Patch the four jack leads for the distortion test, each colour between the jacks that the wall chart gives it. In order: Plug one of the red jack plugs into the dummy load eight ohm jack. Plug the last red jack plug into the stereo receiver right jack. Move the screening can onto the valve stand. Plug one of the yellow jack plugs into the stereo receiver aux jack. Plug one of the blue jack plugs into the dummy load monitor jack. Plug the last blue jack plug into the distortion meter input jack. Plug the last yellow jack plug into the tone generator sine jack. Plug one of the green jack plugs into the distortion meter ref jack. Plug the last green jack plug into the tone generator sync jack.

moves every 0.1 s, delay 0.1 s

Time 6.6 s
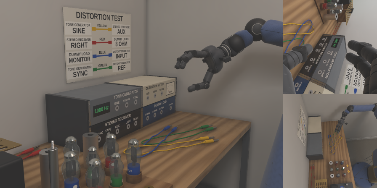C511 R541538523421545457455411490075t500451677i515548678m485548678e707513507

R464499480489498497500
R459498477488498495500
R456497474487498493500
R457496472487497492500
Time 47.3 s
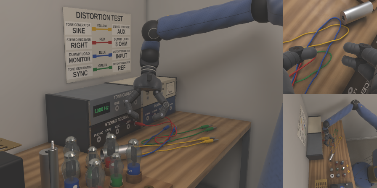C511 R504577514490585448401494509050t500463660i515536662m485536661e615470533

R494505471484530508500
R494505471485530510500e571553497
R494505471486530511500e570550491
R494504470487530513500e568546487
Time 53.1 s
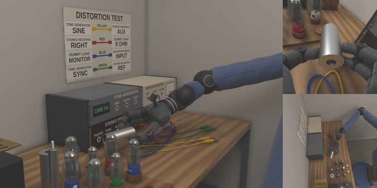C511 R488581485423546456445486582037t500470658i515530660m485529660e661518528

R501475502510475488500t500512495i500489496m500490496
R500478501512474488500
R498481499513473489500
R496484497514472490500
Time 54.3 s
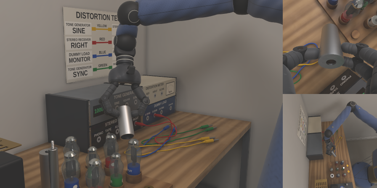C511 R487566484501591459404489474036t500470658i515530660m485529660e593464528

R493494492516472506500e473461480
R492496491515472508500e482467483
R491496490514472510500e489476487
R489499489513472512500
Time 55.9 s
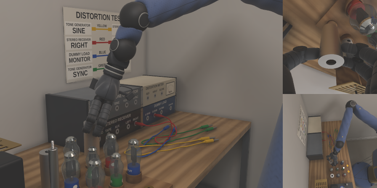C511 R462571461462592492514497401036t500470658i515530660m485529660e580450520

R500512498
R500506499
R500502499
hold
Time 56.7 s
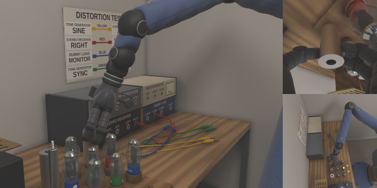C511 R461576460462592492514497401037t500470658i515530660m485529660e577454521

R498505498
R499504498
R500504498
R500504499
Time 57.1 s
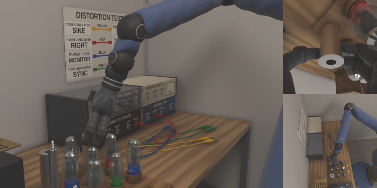C511 R461579460462592492514497401037t500470658i515530660m485529660e576456521

R500503499
R500503498
R500504498t500509497i500490497m500492497
Rt500511496
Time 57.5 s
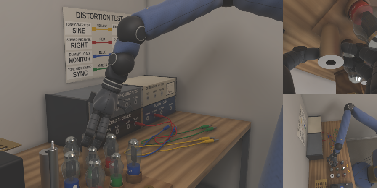C511 R461580460462592492514497401037t500470658i515530660m485529659e576457521

Rt500512496i500489497m500491497
Ri500489496
hold
Rt500509497i500491498m500493498
R501501498t500503499i500497499m500498499e500500500
R501499498t500499500i500501500m500501500e501498500
Rt500498500i500502500m500502500
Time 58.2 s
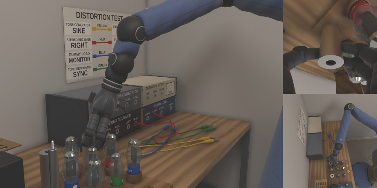C511 R461580460462592492514496401037t500470658i515530660m485529659e576457521

Rt500497500i500504500m500503500
Rt500496502i500505502m500504501
R500498498t500495502i500505503m500506503
R500493498t500496502m500504503
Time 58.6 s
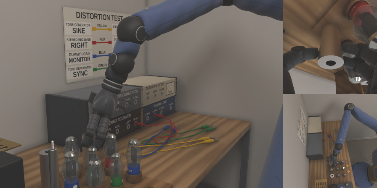C511 R461580460462592492514497401044t500466658i515533660m485532660e576457521

R500488499
R500485499t500499501m500501501
R500483499500500499500
R501480501500500498500
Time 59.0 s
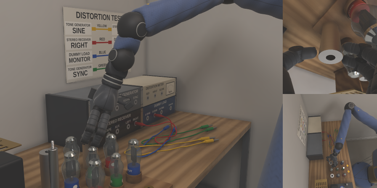C511 R461576460462592492514497401051t500463660i515536663m485536663e577454521

R502480502501500497500t500500501
R502483502501500497500e501485495
R502487501501500497500
R501493500
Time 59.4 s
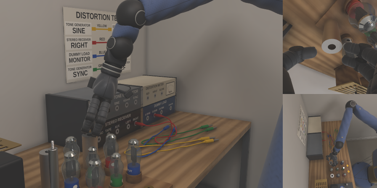C511 R462569461465593492514497401051t500462662i515536663m485537663e578448519

R500497499500500499500
hold
hold
hold
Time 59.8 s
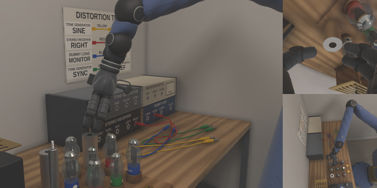C511 R462567461467594492514497401051t500463662i515536663m485537663e578446518

hold
hold
R500500498
hold
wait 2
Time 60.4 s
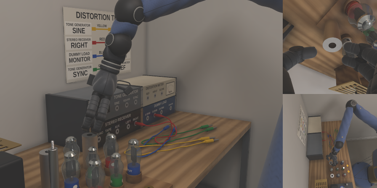C511 R462567461467594492514497401051t500463662i515536663m485537663e577447518

R504496502500502499500t500508497i500492497m500491497
R508493507501505499500t500512497i500488497m500488497
R514489512501509498500
R519487517501513497500m500494499
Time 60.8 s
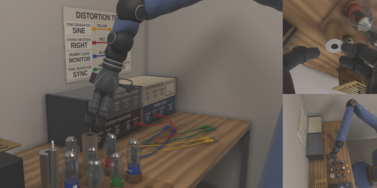C511 R464566463468594494510497401039t500469660i515530661m485530661e579446518

R526487522501519497500t500503500i500500499m500500499e519489502
R532490524501524496500t500506498i500498499m500497499e521489502
R538494524500529495500t500501500i500497500m500497500e521493503
R541498524500532495500t500502498i500496499m500496499e521496504
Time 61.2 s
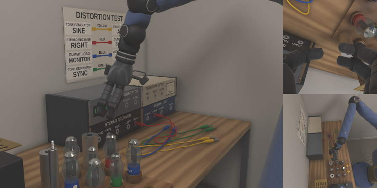C511 R477561474472596504477498403025t500477658i515525659m485524659e587441519

R543503523499534496500t500509495i500489496m500490496e520499505
R543507522499535496500t500501499i500498500m500498500e519502506
R543508521498535496500t500506498i500495499m500495499e519504506
R543509520498534496500t500494504i500505503m500504503e522506507
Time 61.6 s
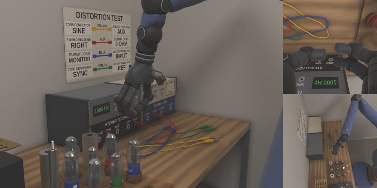C511 R496564485482598513432498426014t500481656i515518658m485518658e597440521

R543508520497534497500t500495503i500504502m500504502e525508507
R543508520497535497500
R543508521497535498500
R542509520497534498500e535513509
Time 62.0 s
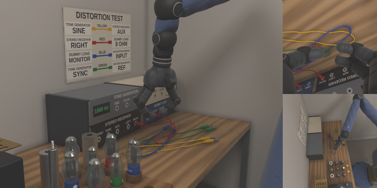C511 R515568494494599514405498470022t500477659i515522660m485522660e609443524

R543509520496534499500e538514507
R543508521496534499500e544516507
R543508521496535500500e547519505
R543508521497535500500e549520504
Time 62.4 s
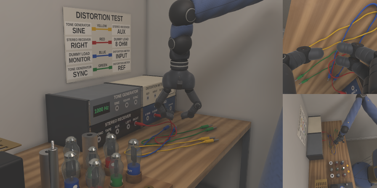C511 R532571502500599510401499515023t500476659i515522660m485522660e626449527

R544508521497534501500e552521501
R542508520497533502500e554520498
R540507519498531502500
R536506517498528501500
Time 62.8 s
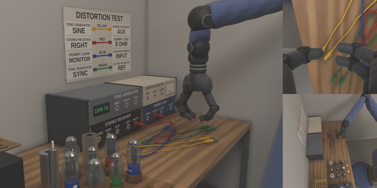C511 R551576512502600504422499562023t500476659i515522660m485522660e649457528

R530506514498524501500
R523504510499519501500
R516502507500513501500
R510501504500508501500
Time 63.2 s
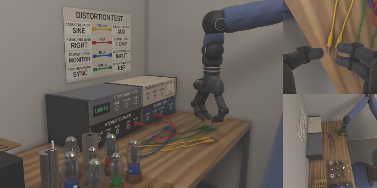C511 R566579518500600500452500588023t500476659i515522660m485522660e667465525

R505500501500504500500
hold
hold
hold
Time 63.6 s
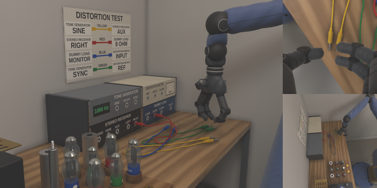C511 R568579520500600500457500590023t500476659i515522660m485522660e671467524

hold
R500498499
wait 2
R497499500501500500500t500497500i500503500m500503500
R493500503502500501500t500488502i500512500m500512500
R490502504t500485506i500520511m500520511e493498502
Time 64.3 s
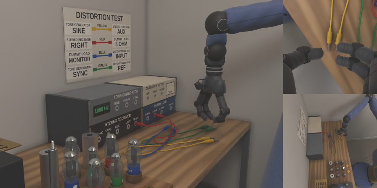C511 R567579520500600501457499590026t500475659i515523660m485523660e670466524

R488503505502500501500t500481516i500518516m500518516
R485502507503500502500t500484515
R483503509503500502500i500507508m500507508
R483503509503500502500i500505504m500505504
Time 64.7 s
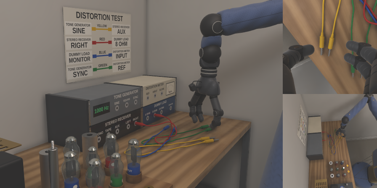C511 R561581524498600504457496590068t500453674i515544675m485544675e666465526

R483504508503500502500
R485503507503500501500
R488502505503500501500e491499502
R491501503e495499501
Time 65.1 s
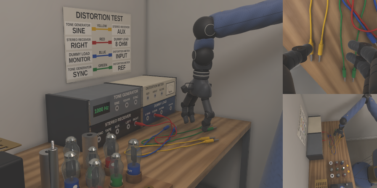C511 R554583528497600508457492590075t500451676i515548678m485549678e660466528

R493501503502500501500e497501501
R496506501
R499513499
R500518499
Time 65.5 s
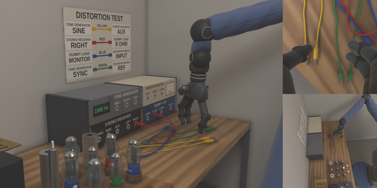C511 R552585529496599510457489590075t500451676i515549678m485549678e656465528

R500520499
R503516497
R507512495
R511505492500500501500e512505498
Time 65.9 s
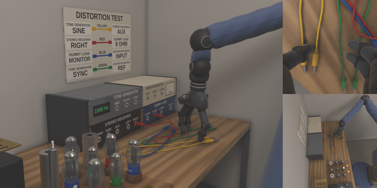C511 R553594529496599510457489590075t500451676i515548678m485549678e655469529

R515501490t500499501e516502496
R516499490e518504496
R515496491t500496501
R509486494t500496501
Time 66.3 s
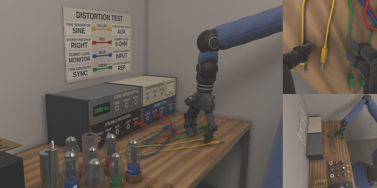C511 R559595525495599509457490590074t500452677i515548678m485549678e661470528

R502476497t500498500
R499476499t500500499
R499482499t500501500
R500490499t500501500
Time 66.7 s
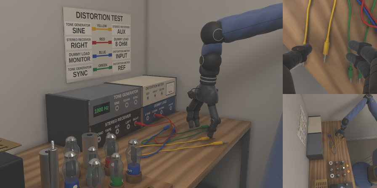C511 R560587525495599510457489590076t500450676i515548678m485549678e665469526

hold
hold
hold
R502497497t500504496i500496496m500496496
R504496494499500499500t500509490i500488485m500488485
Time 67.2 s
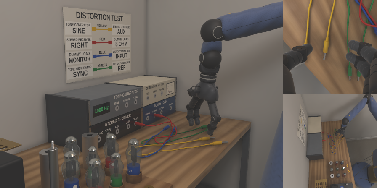C511 R560586525495599509457489590075t500450677i515548678m485549678e665468526

R507495491498499499500t500512484i500487482m500487482e505499498
R508494490498499499500t500512486i500489487m500489487e507498497
R510493489498499498500t500509491i500490494m500490494
R512492487497499498500i500490499m500490499
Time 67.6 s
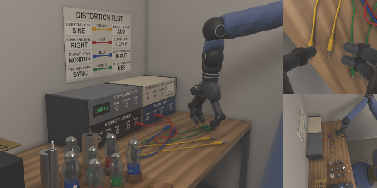C511 R562584522496600507456492590048t500463662i515534661m485534662e668467525

R512492487497499498500t500503499i500495500m500494500
R511493488497499498500t500504500i500495500m500495500
R509493489497499498500t500505501i500496500m500496500
R508494490498499498500t500507501
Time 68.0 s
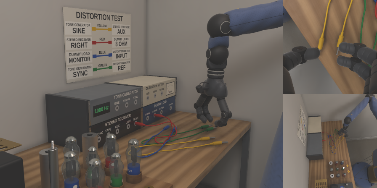C511 R568581517498600503455497589033t500470658i515526660m485525660e671467524

R506495492498499499500t500506498i500497498m500496498
R504496494t500502500i500499500m500499500
R503497496t500502498i500496498m500496498
Rt500507496i500492497m500492497
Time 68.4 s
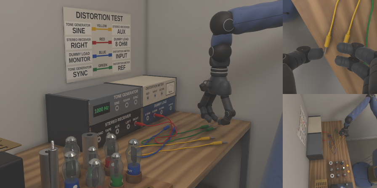C511 R570580514500600500453500589022t500477658i515522659m485521659e673467523

Rt500500501i500501501m500501501
Rt500498502
R500500499
R499504498
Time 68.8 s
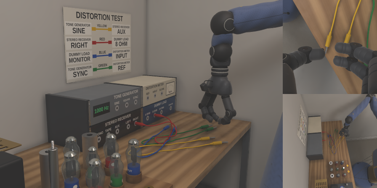C511 R571579514500600500454500589019t500478658i515520659m485520660e674467523

R498511497m500501500e496503502
R497520496e494505503
R496526496500501500500
R497528496
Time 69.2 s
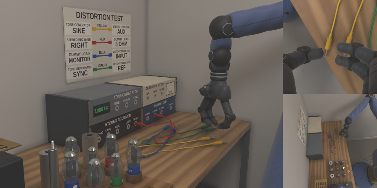C511 R570585513500600500454500589023t500476659i515522660m485522660e671468524

R497526496
R499521497
R500516498
R501512497e500505501
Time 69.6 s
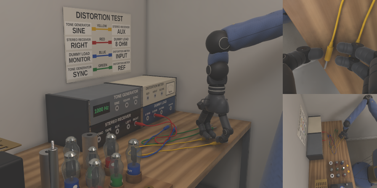C511 R569597512501600500454500589023t500476659i515522660m485522660e667473527

R501509495
R502506494
R503505494
hold
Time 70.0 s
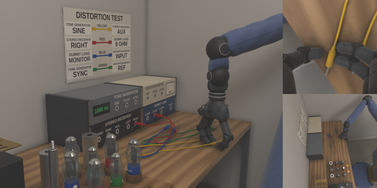C511 R569601511500600500454500589022t500477658i515522660m485522660e667474527

hold
hold
Rt500504501i500496501m500496501
hold
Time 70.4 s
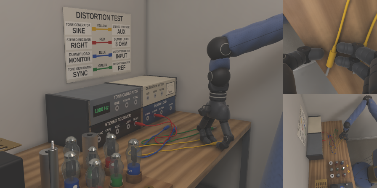C511 R570601511500600500454499589022t500478658i515522659m485522659e667474527

Ri500496501m500496501
Rt500503501i500496501m500496501
Ri500496501m500496501
Rt500502501i500496501m500496501
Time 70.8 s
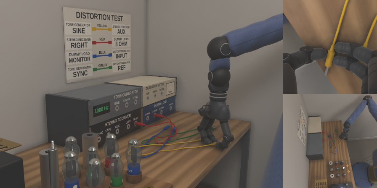C511 R570601510500600500454500589013t500482658i515518660m485517660e667474527

Rt500503501i500496501m500496501
Ri500496501m500495501
Rt500498500i500500501m500500501
R501504498t500504498i500495498m500495498
Rt500511494i500491495m500491495
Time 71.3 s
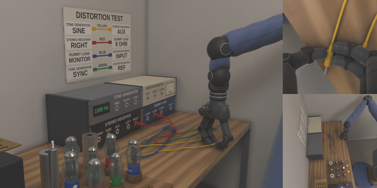C511 R570601511500600500454500589008t500483658i515514660m485513660e667474527

Rt500515492i500488494m500488494
R501500498
R501493498499498499500
R500486498499494500500i500489495
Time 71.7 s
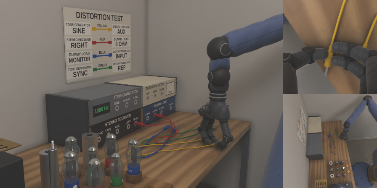C511 R570601510500600500454500589005t500485657i515513659m485513659e667474527

R497479498500490500500t500513492i500488494m500488494
R490477497500485500500
R481479498500478500500e483485502
R474484498500473499500
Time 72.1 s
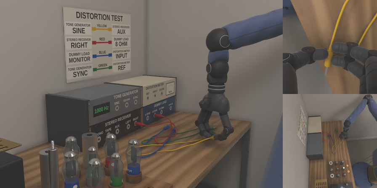C511 R567593510500600499438500579004t500485657i515512659m485513659e667472527

R469488498500470499500
R468493498500469500500
R468496498500469500500e469491505
R467497498500469500500e466490504
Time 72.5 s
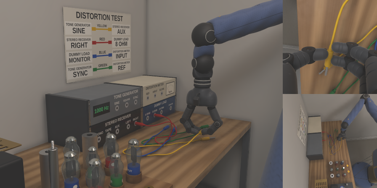C511 R554589510501600499410501543004t500485657i515512659m485513659e653465529

R466497497500469501500e467493503
R466497498500469501500e467494502
R467498498500469500500e465493501
R466498498500469500500e467494501
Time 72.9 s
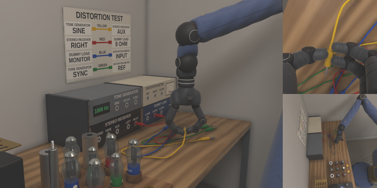C511 R539589510501600499400501497004t500485657i515512659m485513659e637461530

R467498498500470501500e469497500
R467498497500469501500e469496499
R466498497501469501500e466495497
R465498498501469500500e466495497
